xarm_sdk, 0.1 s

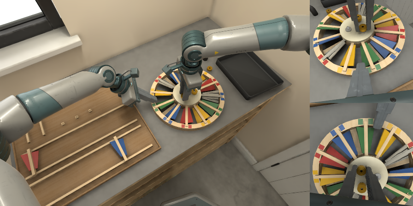R 611 -86 922, 0 0 -100, 100 -3 0, 24. L 639 40 904, -4 -62 -79, -100 6 0, 0. Base. Camera 248 128 1549, 50 -12 -86, -28 -96 -3
right.set_servo_cartesian([611.1, -85.6, 922.4, 179.8, -0.1, 88.1])
right.set_gripper_position(161)
left.set_servo_cartesian([639.1, 40.4, 903.8, 180.0, -38.2, -93.3])
left.set_gripper_position(0)
base.move(0.0, 0.0, 0.0)

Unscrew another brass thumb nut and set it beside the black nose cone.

right.set_servo_cartesian([611.5, -85.9, 921.6, 179.8, -0.1, 94.9])
right.set_gripper_position(1)
left.set_servo_cartesian([638.9, 40.7, 899.5, 179.9, -37.9, -93.3])
base.move(0.0, 0.1, 0.0)
